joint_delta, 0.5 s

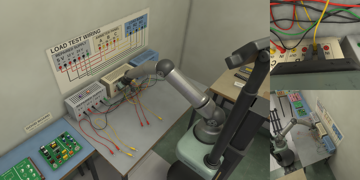R joints -18 48 -18 86 28 19 -16, 740 59 860, 50 0 -87, 0 100 0, 13. Torso joints 489. Base. Camera -112 799 1868, 51 -54 -67, -73 -68 -1

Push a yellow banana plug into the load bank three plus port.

R497483501520499489497513 B500500500
